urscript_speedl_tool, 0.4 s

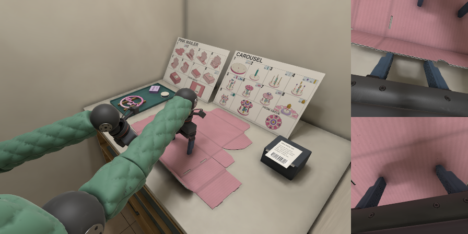R 7 573 599, -10 99 -8, 62 0 -79, 100. L -147 531 553, 39 87 30, 61 0 -79, 60. Base. Camera 589, -2 58 81, 100 3 0

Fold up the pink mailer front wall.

speedl(in_tool([0.000, 0.000, 0.000, 0.00, 0.00, 0.00]), a=5) # right
rq_move(23) # right
speedl(in_tool([0.082, -0.023, 0.049, 0.00, 0.00, 0.00]), a=5) # left
rq_move(117) # left
set_base([0.000, 0.000, 0.000])
